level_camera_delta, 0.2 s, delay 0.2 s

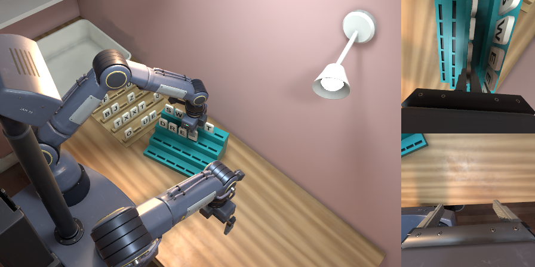R 98 1061 488, 0 100 0, 75 0 -67, 110. L 46 1194 894, 0 100 1, 47 -1 88, 7. Base. Camera 1342, 5 80 60, 100 -6 0

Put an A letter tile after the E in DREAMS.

R500500500500500500500 L500510500499500500493 B500500500
